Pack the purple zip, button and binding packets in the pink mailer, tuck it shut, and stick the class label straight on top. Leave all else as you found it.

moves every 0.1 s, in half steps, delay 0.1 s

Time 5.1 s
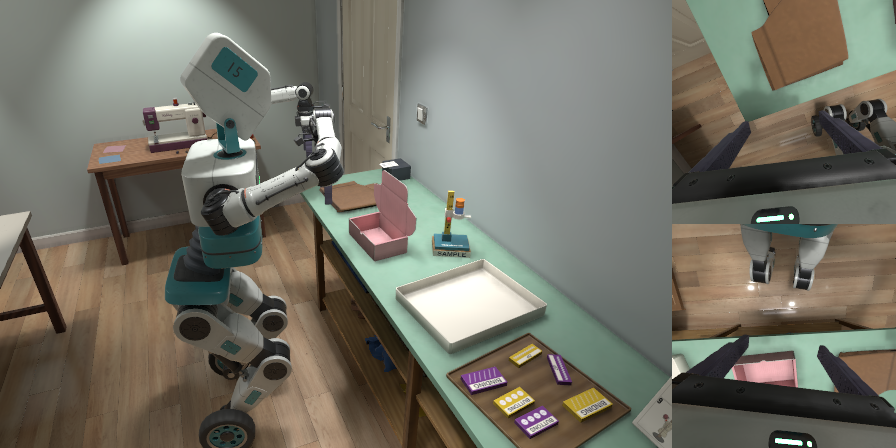C530 R485680614500600500486500599128e487623540 L465682716500600500514500401128e392630726

hold
R500496500 L500496500
R500484500e500484500 L500484500e500484500
R500466500e500466500 L500466500e500466500
R500454500e500456500 L500454500e500454500
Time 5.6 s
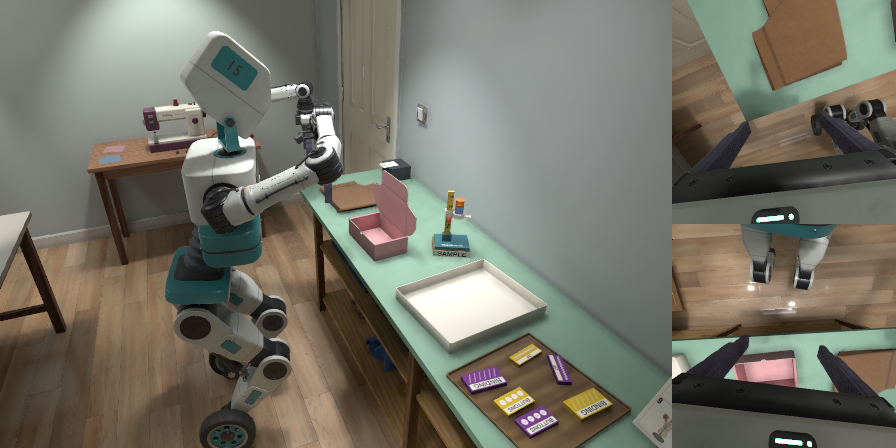C530 R485677614500600500486500599128e487622540 L465679716500600500514500401128e392628726

R500448500e497452501 L500448500e501450498
R500452500e497456501 L500452500e501454498
R500460500e500462500 L500460500e500462500
R500464500e500462500 L500464500e500462500
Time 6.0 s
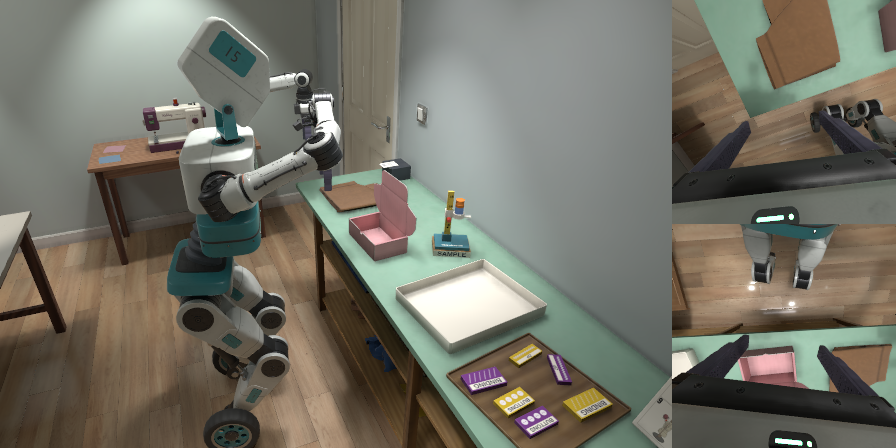C530 R485666614500600500486500599128e486612540 L465668716500600500514500401128e392618725

R500464500e500462500 L500464500e500462500
R500462500e500462500 L500464500e500464500
R500464500e502464501 L500466500e499466502
R500474500e503466499 L500474500e500470504
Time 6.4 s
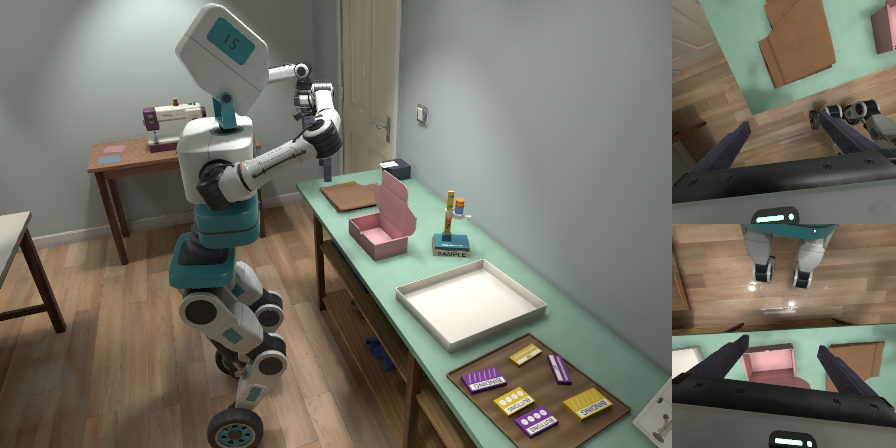C530 R485658614500600500486500599128e486604540 L465660716500600500514500401128e392610725

L500488500
hold
R500500500
hold
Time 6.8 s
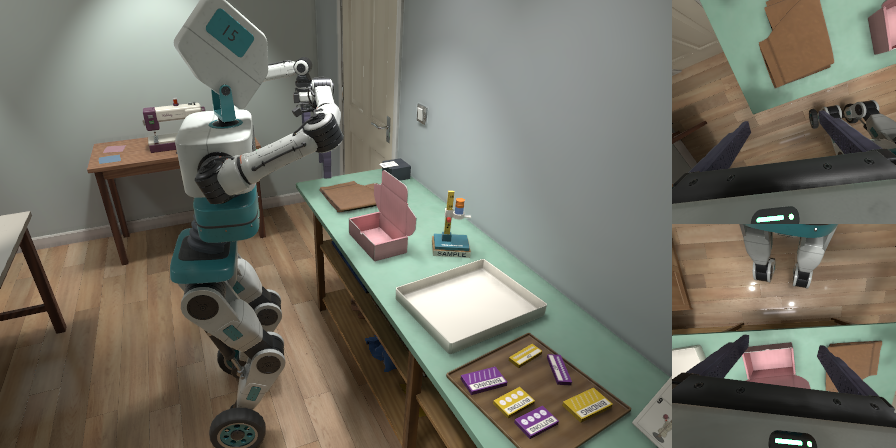C530 R485656614500600500486500599128e487599540 L465658716500600500514500401128e392606726

hold
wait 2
L500502500
L497504501498502499500
L497506501496502498500e492512503
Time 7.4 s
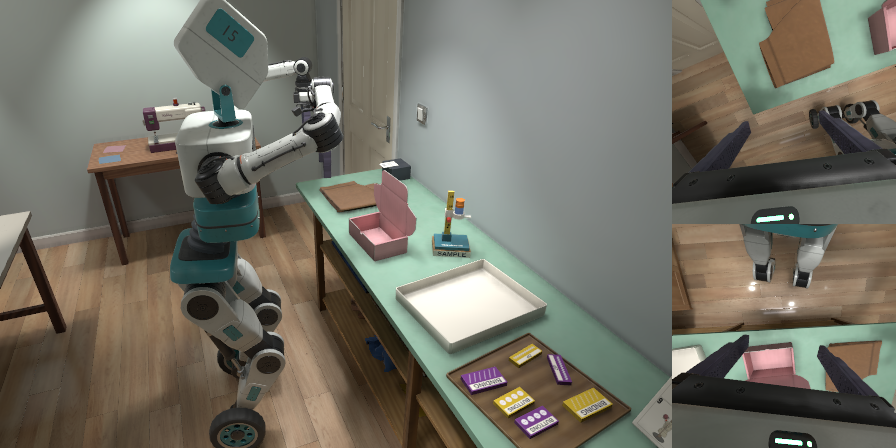C530 R485656614500600500486500599128e487599540 L465658716500600500514500401128e392606726

L497508501495504497500e492512503
L497510501493506497500e489518504
L498512499493506497500e488524506
L499514497493506497500e490528506
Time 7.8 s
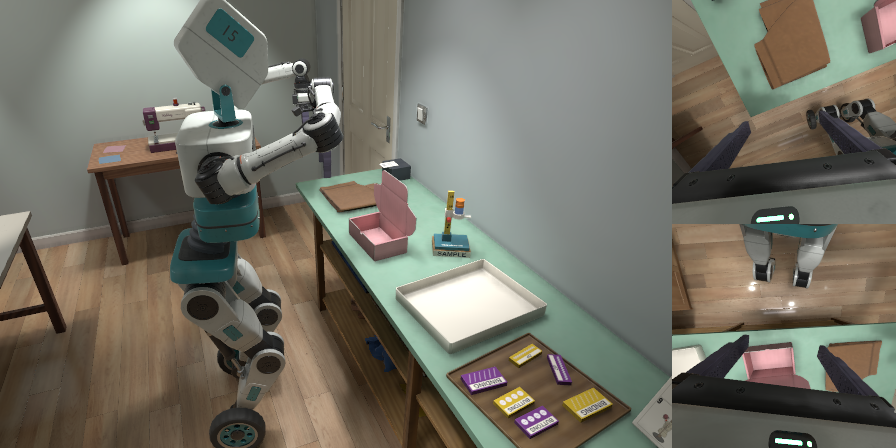C530 R485656614500600500486500599128e487599540 L464660717502600495510495401128e390610727

L501516494491510496500e493528505
L505518489490512493500
L509520486490514493500e499538506
L511520481490518493500e505542507
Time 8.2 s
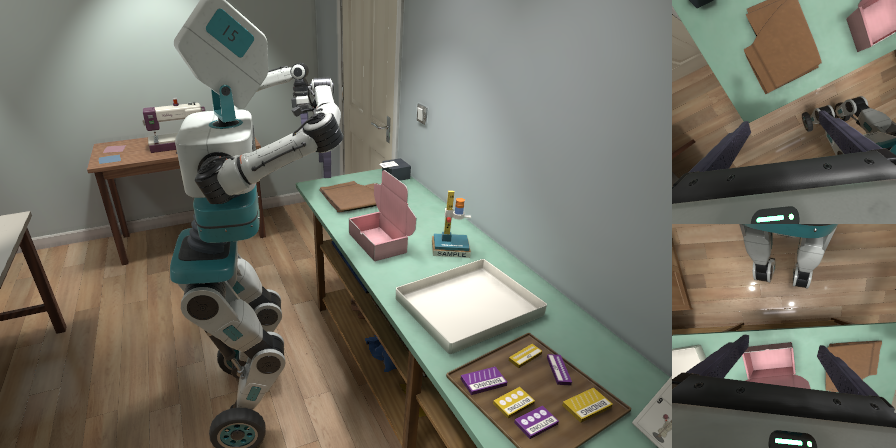C530 R485656614500600500486500599128e487599540 L465664715506599488502488401128e389616728

L516520476490520493500e513540506
L521518470490522493500e517536506
L526518464491524491500
L529514458494528490500e529538505
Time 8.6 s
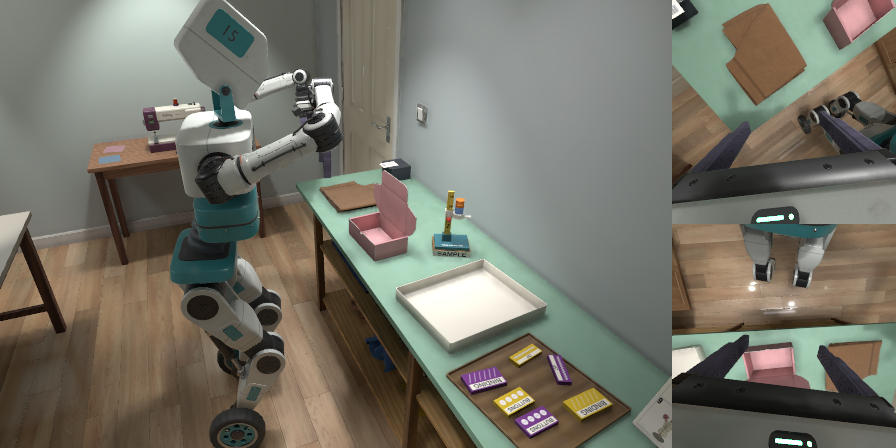C530 R485656614500600500486500599128e487599540 L469668709509597479485480403128e391625729

Re499498502 L532510456495532491500e537534502
L536504453496532489500e544526501
L542498445497538488500e553520501
L539496446501538489500e554508499
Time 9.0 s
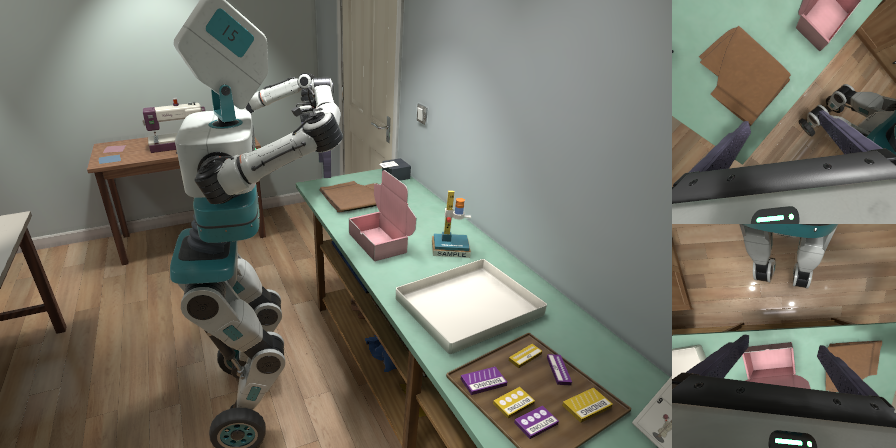C530 R485656614500600500486500599128e487599540 L475670701510596474465479409128e398632730

L535494450504536491500e550500497
L535490450507536490500e551496495
L534488452507536490500e552486494
L531486457509534491500e548482492
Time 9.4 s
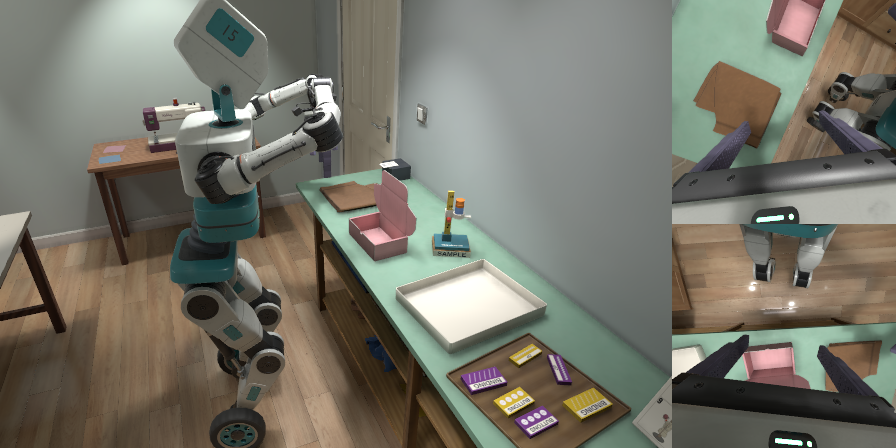C530 R485656614500600500486500599128e487599540 L484668688510596474436486424128e411633729

Re499498502 L527484462513532491500e545476490
L523482466515532492500e542470487
Re498498499 L522480473517530493500e539466488
L520480476517528493500e533462487
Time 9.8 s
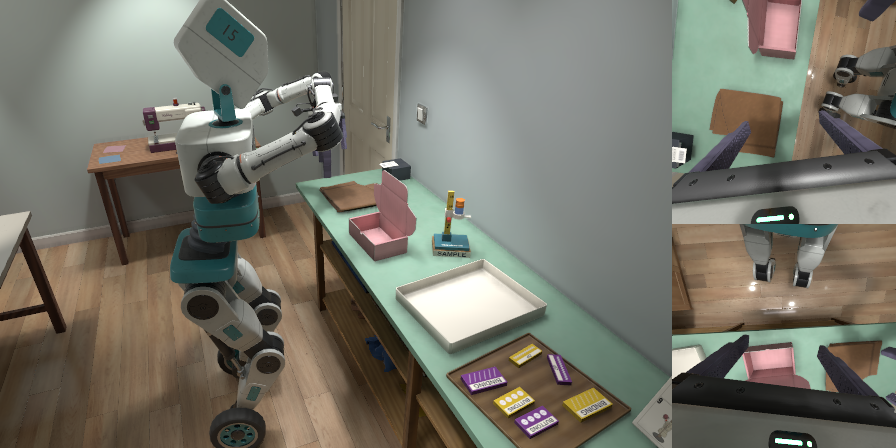C530 R485656614500600500486500599128e487599540 L490665680510598482419497442128e421628727

L518480482517524493500e526462488
Re504506502 L515480487516522494500e523462484
L511482490515520496500e519464487
L510482494515516496500e515464487
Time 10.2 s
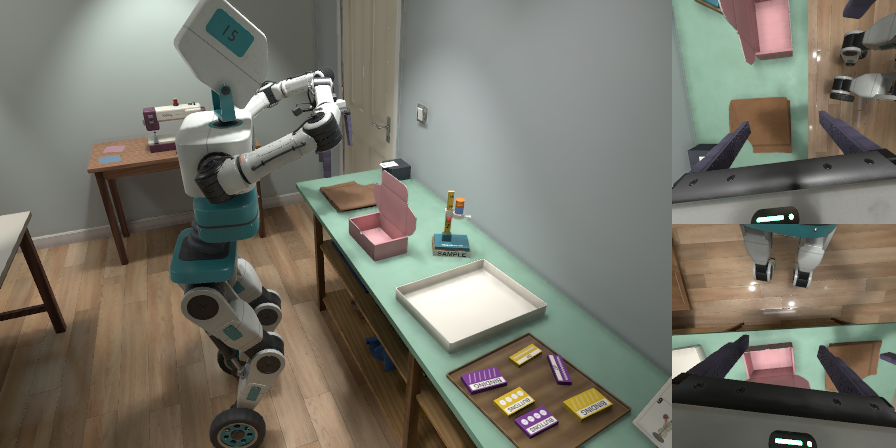C530 R485656614500600500486500599128e487599540 L493661676512599491410507456128e428619724

L508484497515512496500e512470488
L507486499512510497500e509476491
L506488501510508498500e506478492
L504490500508506497500e503482495
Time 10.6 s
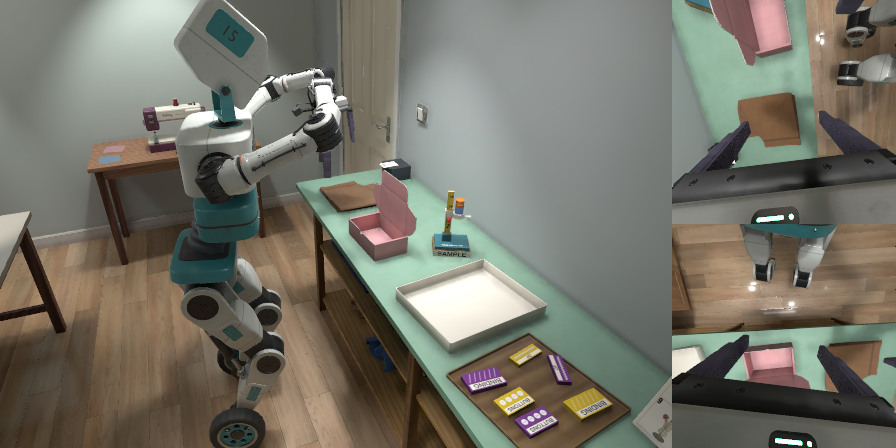C530 R485656614500600500486500599128e487599540 L495657676514599502406514468128e430613721

L502494501505504498500e502490496
hold
hold
hold
B500500497
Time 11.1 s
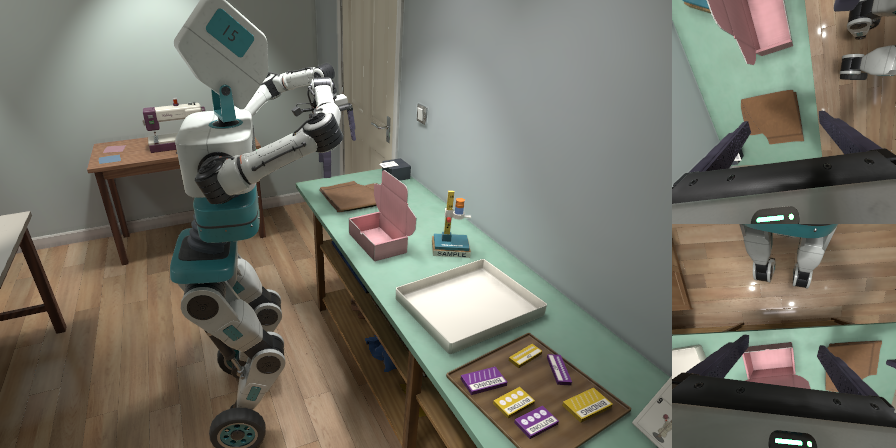C530 R485656614500600500486500599128e487599540 L495656676515599505406516471128e431610720

B500500490
L501500498 B500500481
B500500472
R501500498 B500500464
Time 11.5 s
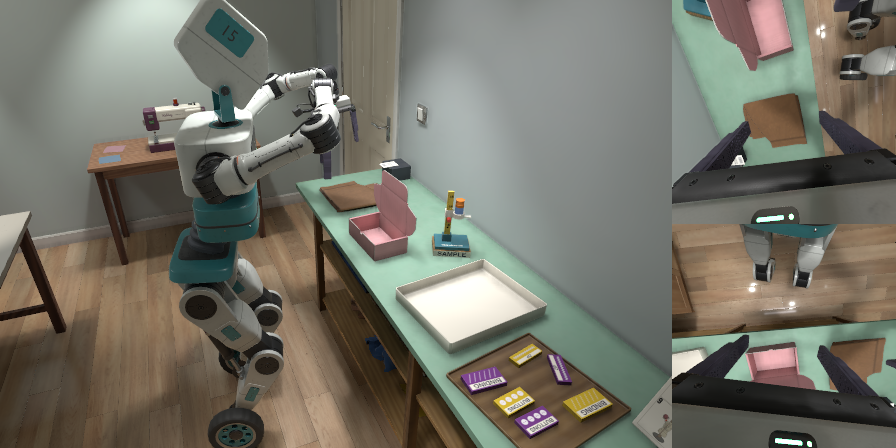C530 R485656612500600500489500599128e485599537 L498656673515599504405516473128e435610719

L501500498 B500500456
L501500498500502500500 B500500449
B500500443
B500500437
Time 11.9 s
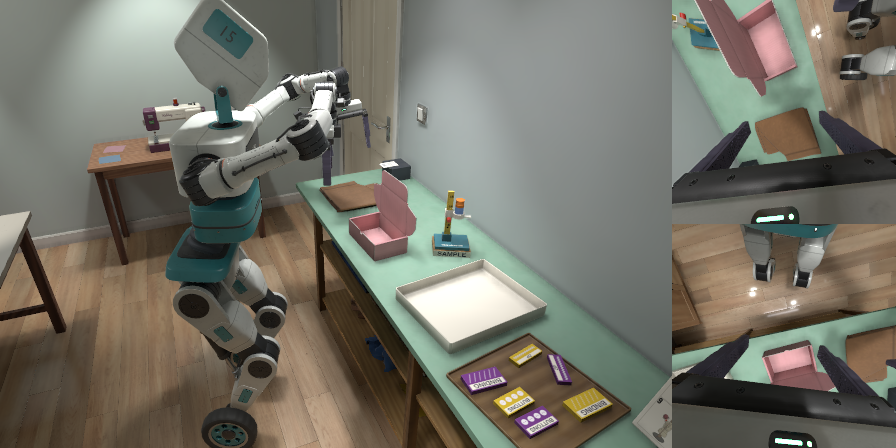C530 R487656600500600500502500600128e478599526 L508656658515599502402516487128e451610713

B500500432
R501500498 L501498498 B500500428
B500500424
B500500421
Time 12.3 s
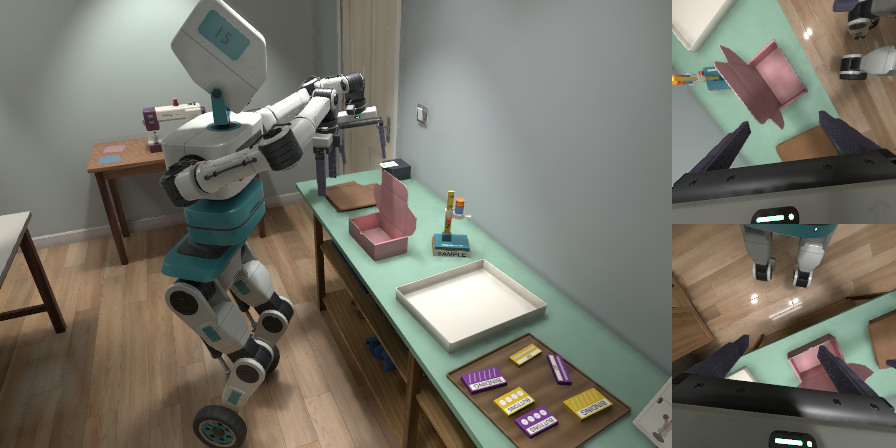C530 R487656578500600500525500597128e463599510 L521656630515599498402515510128e475610698

R498500499 L500500500 B500500419
B500500419
B500500419
B500500420
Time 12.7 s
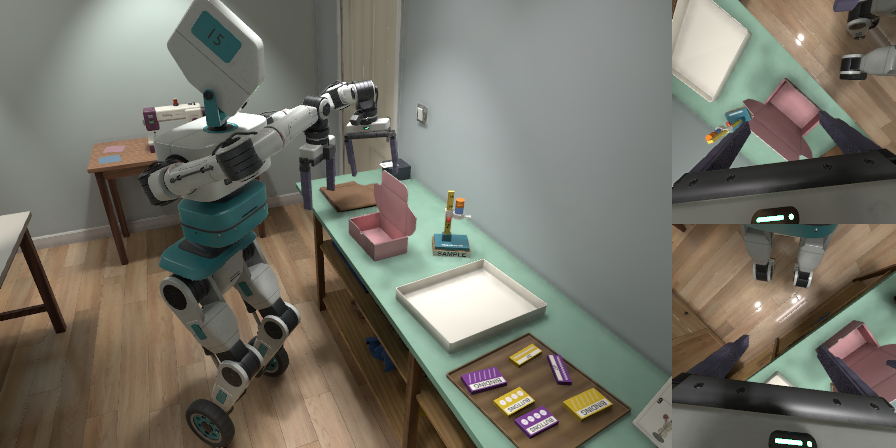C530 R481656555500600500548500588128e441599496 L526656598514599495407515534128e499610675

B500500422
B500500425
B500500429
B500500434
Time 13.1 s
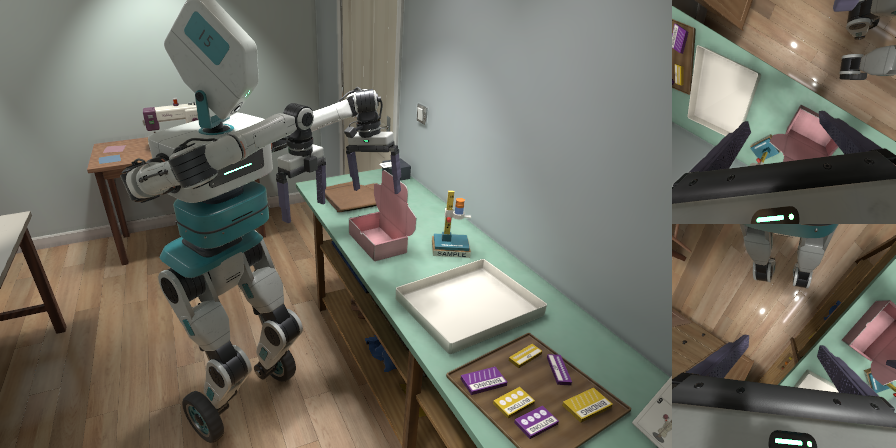C530 R472656538500600500566500576128e417599488 L525656570513599492416515553128e516610648

B500500439
B500500445
R502500501 B500500452
B500500459
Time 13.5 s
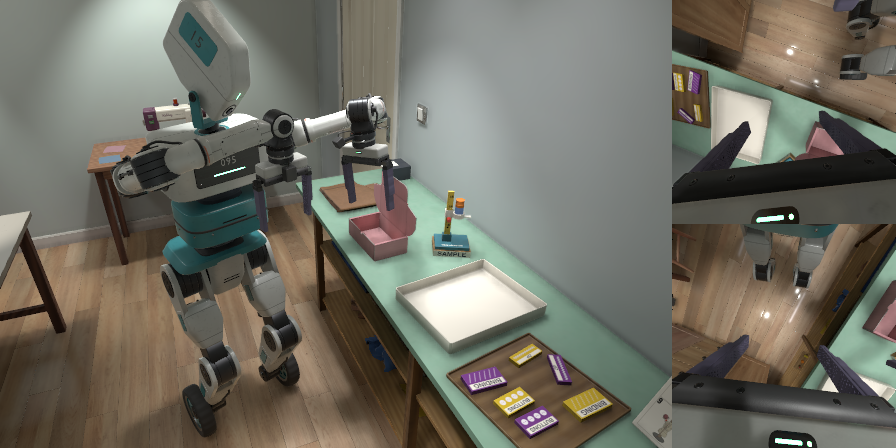C530 R460656525500600500579500562128e397599485 L519656546511599489428515567128e525610624

L501500503 B500500467
B500500475
B500500484
R501500503 L501500503 B500500492
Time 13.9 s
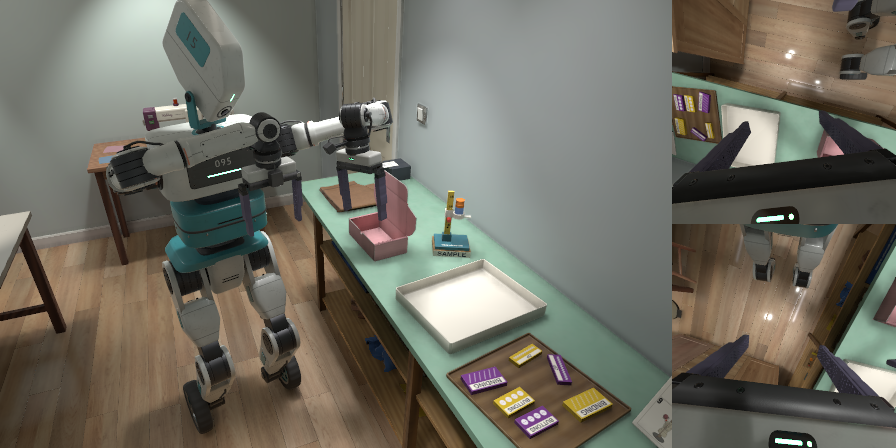C530 R453656518500600500585500553128e386599486 L513656533510599488436516575128e528610610

B504500498
B513500500
B525500500
B536500499
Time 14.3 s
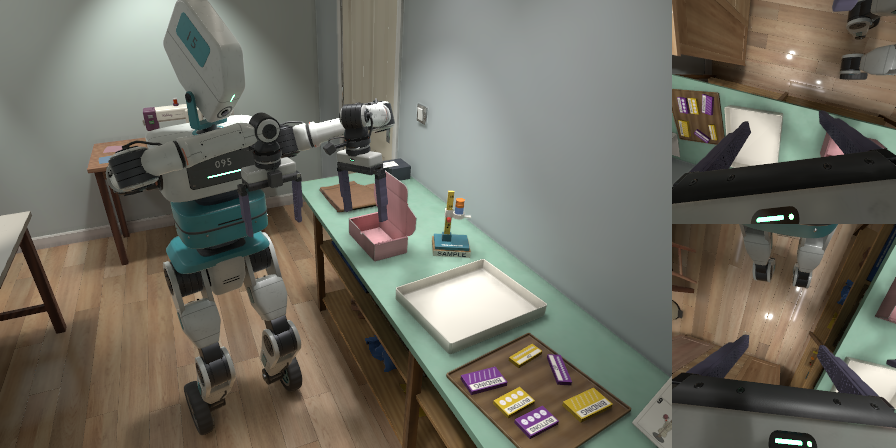C530 R454656515500600500585500552128e386599484 L514656529510599488436516576128e529610607

B546500499
B554500499
B560500499
B563500499
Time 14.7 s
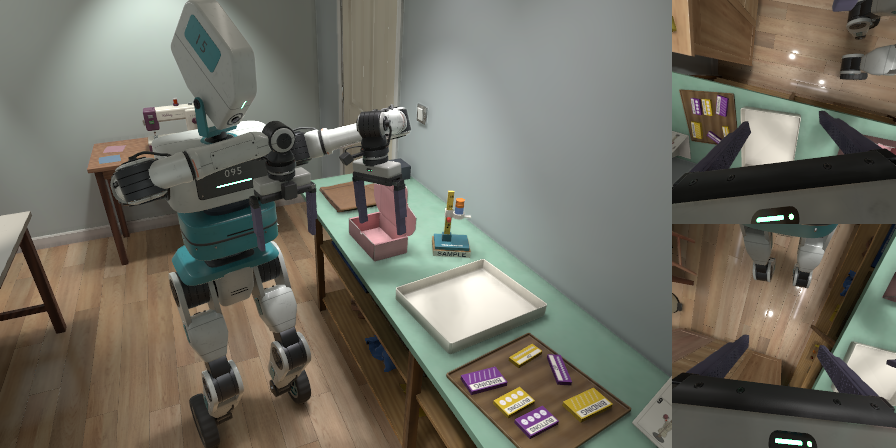C530 R465656497500600500586500552128e396599468 L525656511510599488437516576128e539610590

B565500499
B564500499
B561500498
R500500500 L500500500 B556500498
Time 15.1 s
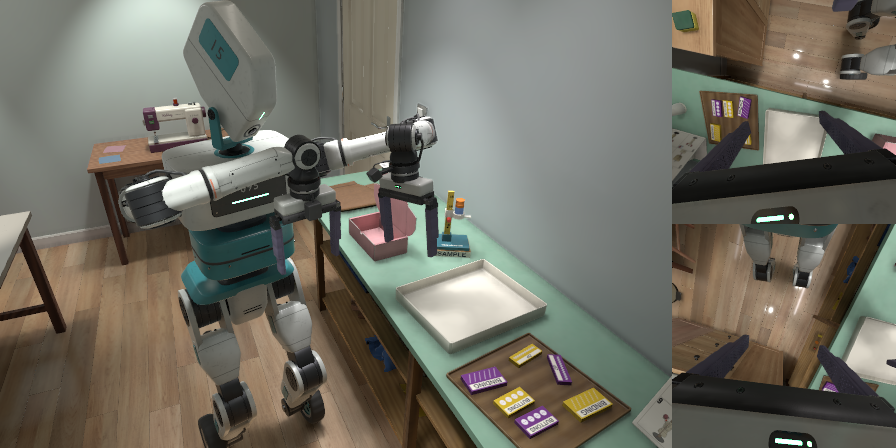C530 R478656475500600500586500551128e410599444 L538656489510599488437516576128e554610566

B549500499
B540500500
B530500500
B518500499
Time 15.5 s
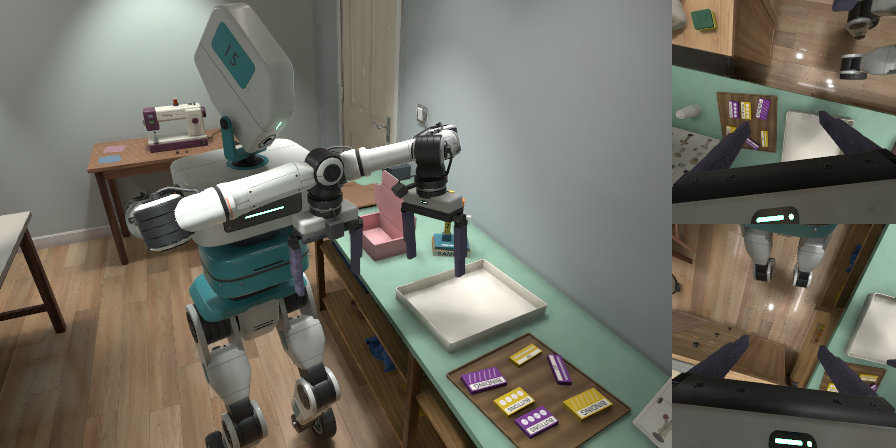C530 R490656454500600500586500551128e421599425 L550656468510599488437515576128e565610546

B507500500
B501500503
B500500509
B500500515
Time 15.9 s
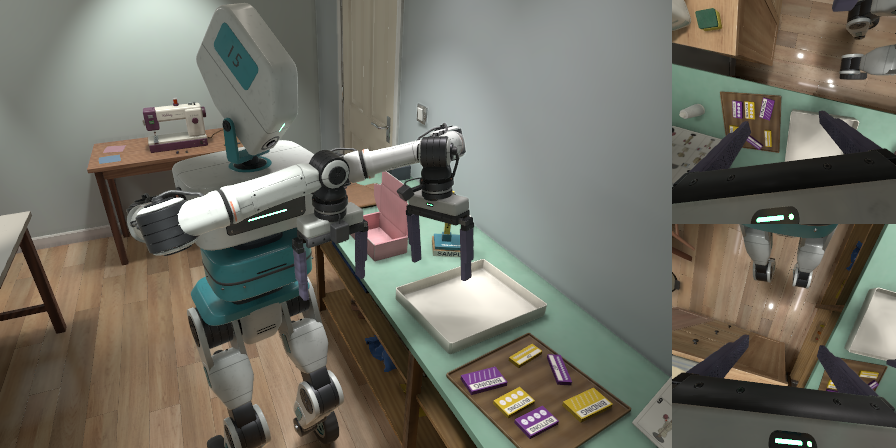C530 R491656452500600500586500551128e424599421 L552656466510599488437515576128e568610542

B501500522
L501500503500498500500 B502500528
B503500534
R502500501 B503500540
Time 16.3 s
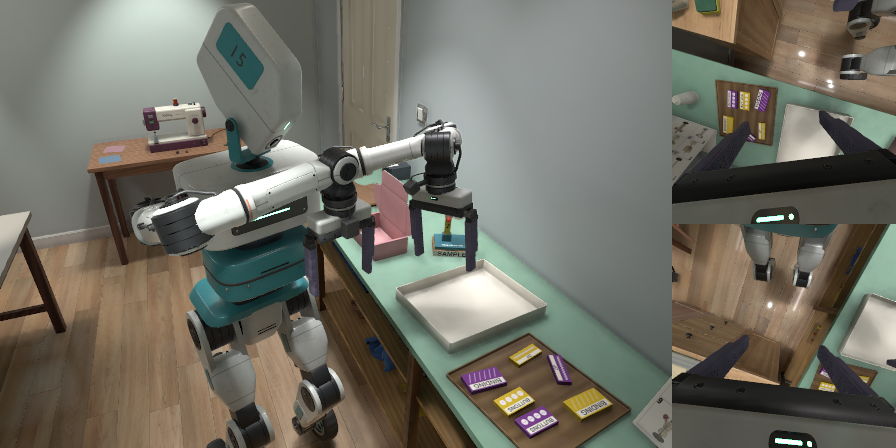C530 R497656456500600500582500558128e430599420 L556656475511599489431516570128e567610551

B503500546
B503500551
B503500555
B503500560
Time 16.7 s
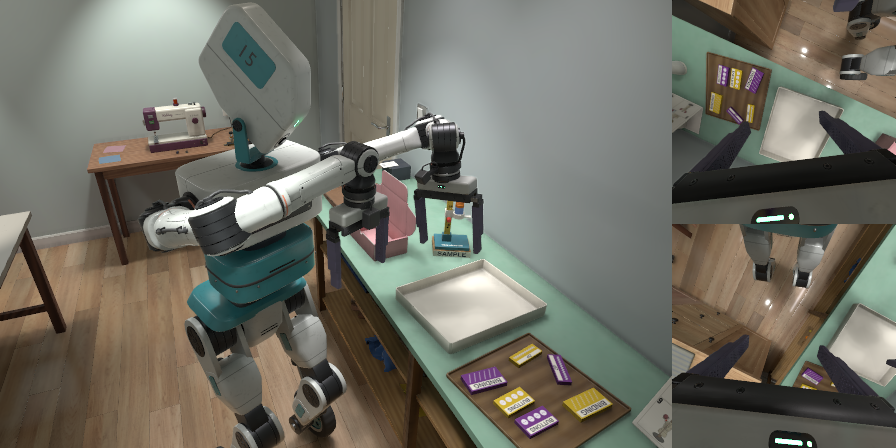C530 R507656465500600500572500569128e446599419 L563656492512599490421516560128e563610567

B503500565
B504500569
B504500572
B504500575
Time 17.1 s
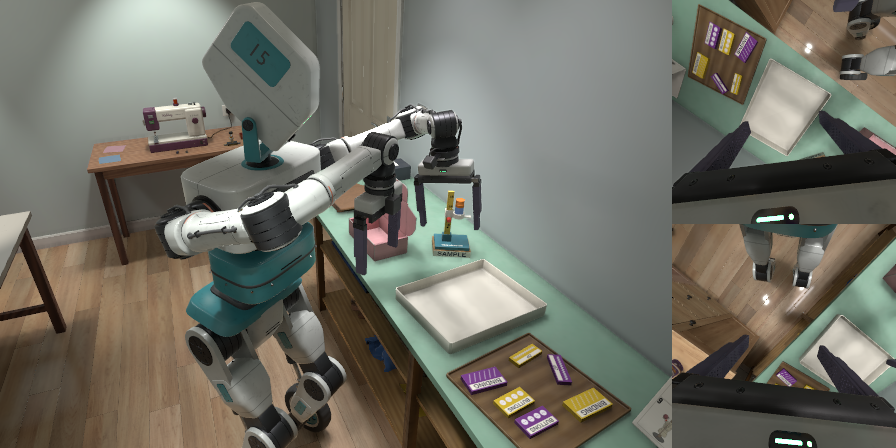C530 R519656479500600500557500582128e467599422 L568656517514599493411516542128e553610590

L499500502 B504501577
B505501580
R501500503 B505500582
B504500583
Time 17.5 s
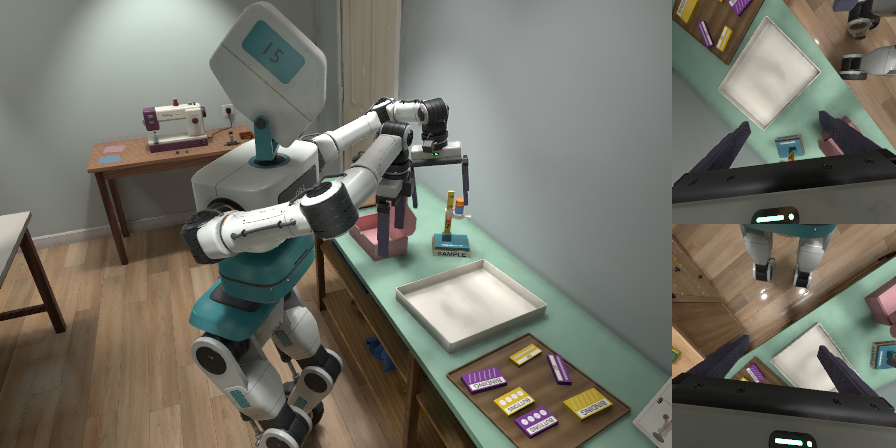C530 R529656499500600500536500593128e491599432 L567656548515599497403516520128e535610615

B504500584
B505501584
B505501584
B505500583
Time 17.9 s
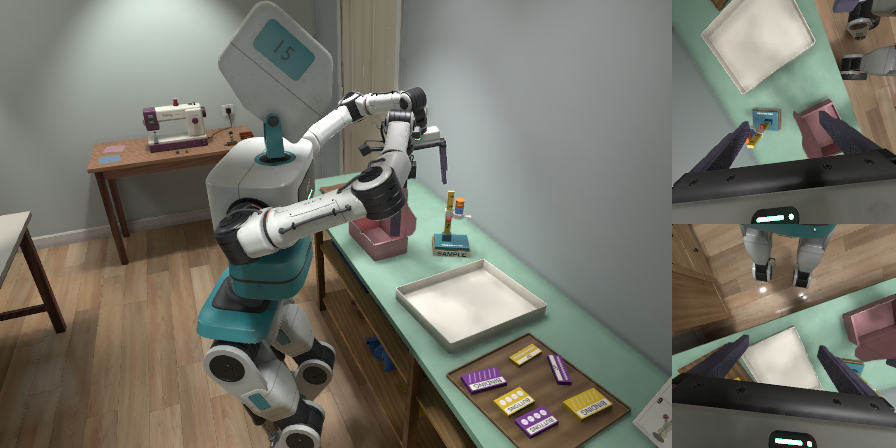C530 R533656523500600500511500599128e515599448 L558656580516599501401516495128e510610636

B504500582
B504500580
B504500578
B504500576
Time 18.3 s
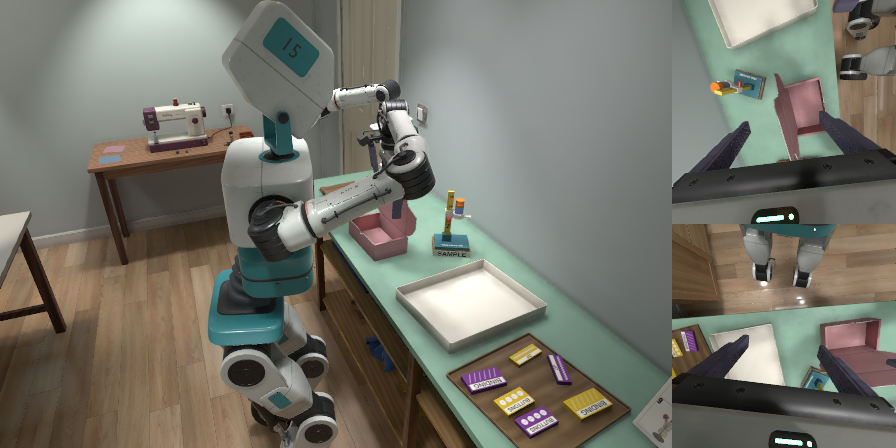C530 R532656543500600500489500599128e533599469 L544656604515599504405516473128e481610650

R501500498 B504501573
B504501569
B504500565
B503500561
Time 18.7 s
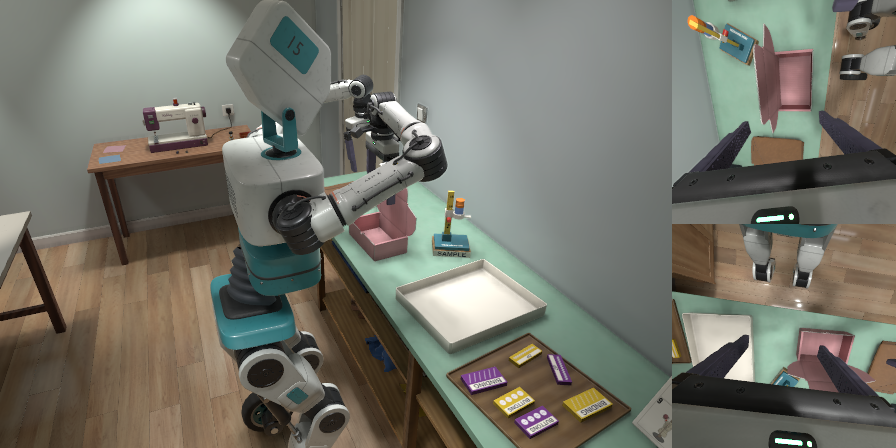C530 R526656565500600500464500593128e544599491 L522656627514599508415516450128e453610656

B503500556
B503500551
L502500501 B503500546
B502500541
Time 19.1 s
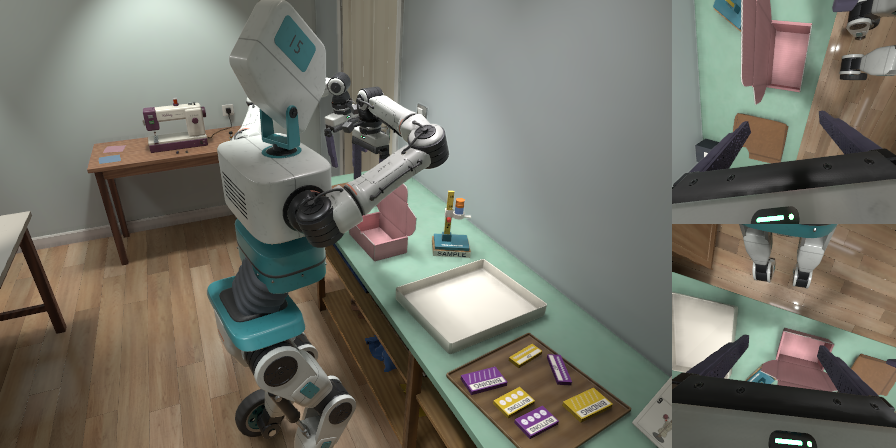C530 R519656579500600500449500586128e549599509 L505656640512599510424516437128e431610656

B502500535
R501500498 L501500498 B502500529
B501500523
B501500517
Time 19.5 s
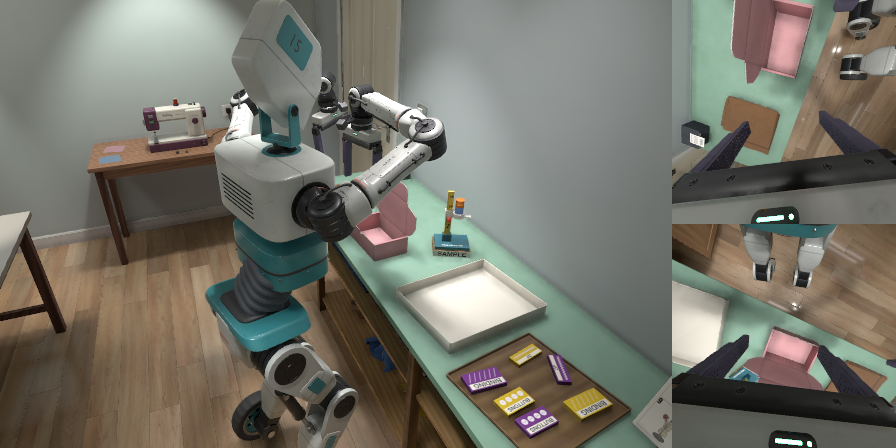C530 R514656587500600500441500581128e551599521 L494656645511599511431516429128e417610654

B500500510
hold
hold
hold
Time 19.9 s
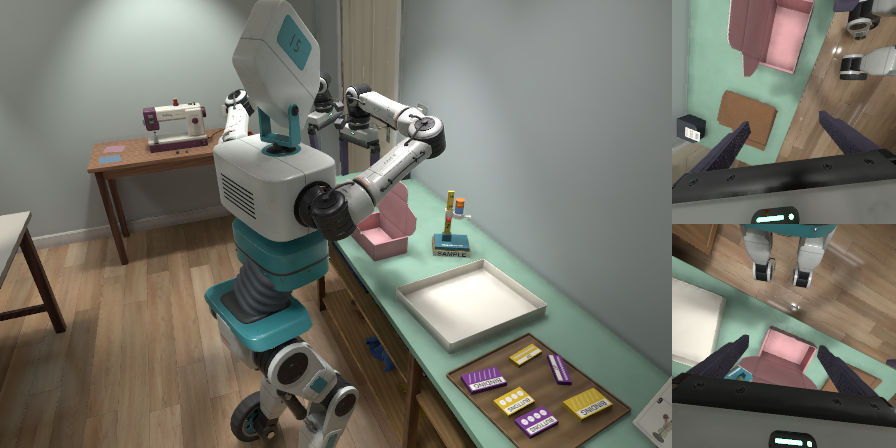C530 R512656588500600500439500579128e551599525 L491656647511599511433516428128e413610653

hold
hold
R510504489500506500500
R522510473500512500500
R539518455500522500500
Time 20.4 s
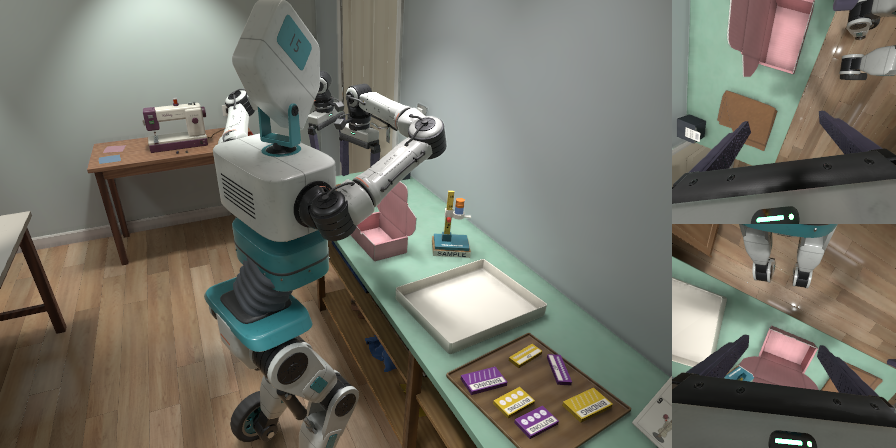C530 R513656587500600500440500580128e552599524 L491656647511599511433516428128e413610653

R553524439500532500460
R560526429500536500460
R563526424499536502460
R563528424497536501500e532512409
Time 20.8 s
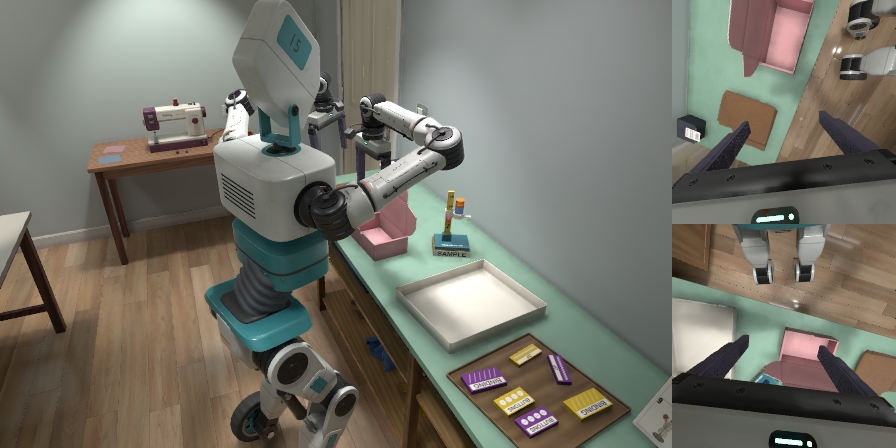C530 R522660577500600501455500590128e560602510 L491656647511599511433516428128e413610653

R563528424498538499460
R562526425498538499460
R563528424498536499467
R565528425498536499500
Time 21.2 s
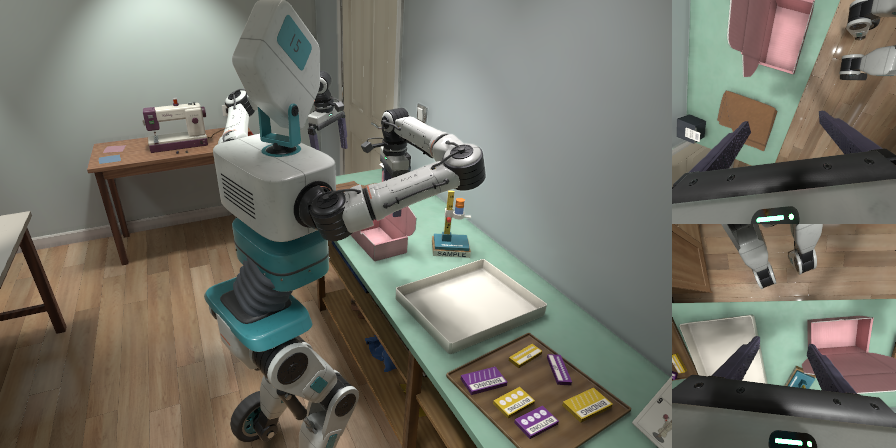C530 R537667558500600501486499599085e567606489 L491656646511599511433516428128e413610653

R565526425500538500500
R562528425500538500500
R562528425498536499500e488522414
R562528425498536499500e481520418
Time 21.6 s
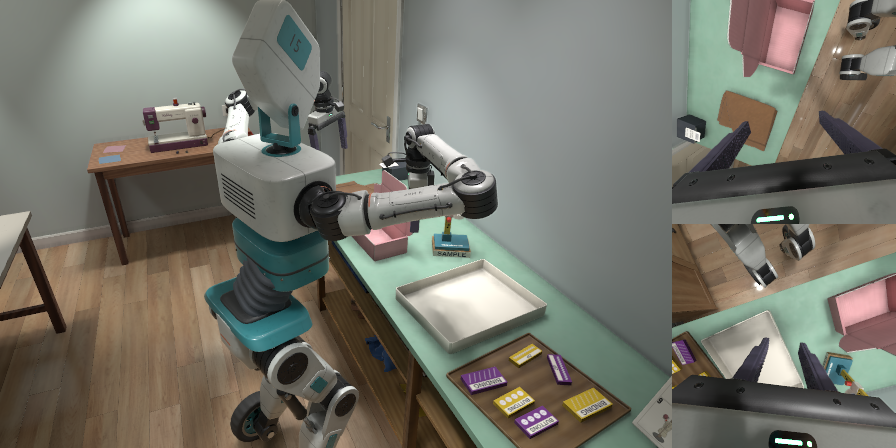C530 R551673542500600501515499599055e567613468 L491656646511599511433516428128e413610653

R565526425498538499500
R565528425498538499500
R565528425498536499500
R563528424500536500500
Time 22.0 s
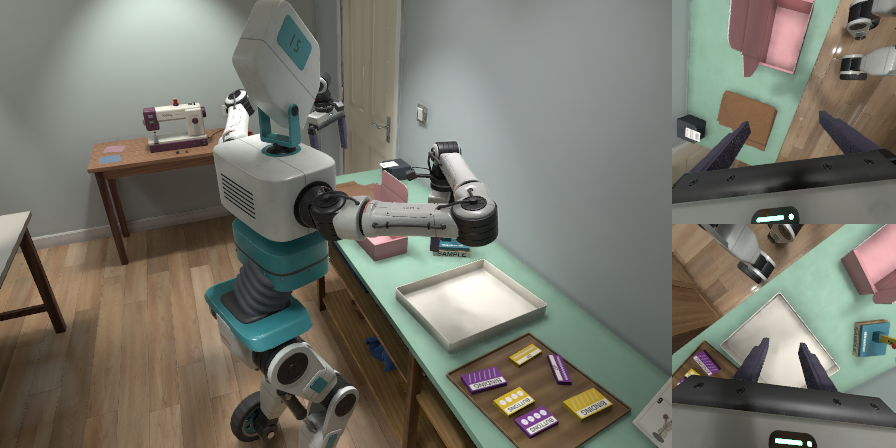C530 R565679525500600500542500591055e562619450 L491656646511599511433516428128e413610653

R562528425500538500500
R562528425498538499500
R564528426498536499500
R565526425498536499500
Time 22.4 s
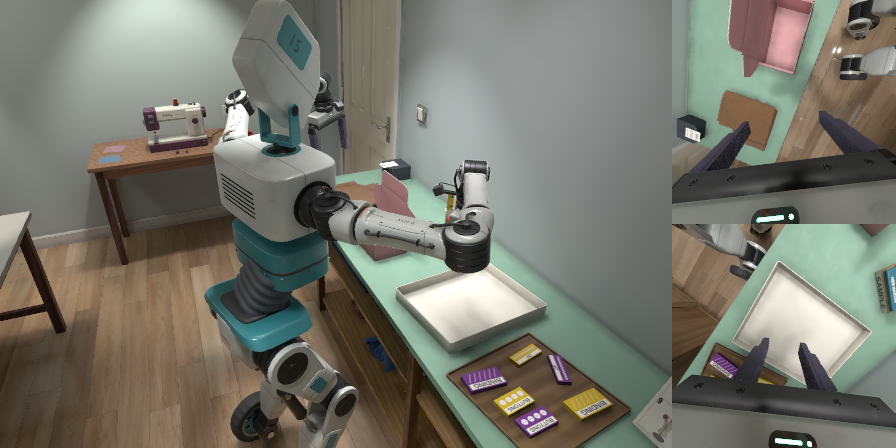C530 R579686508499600500566500575055e555624437 L491656646511599511433516428128e413610653

R565526425498538499500
R565528425499538497500
R562528425501536498500
R562526425500536500500
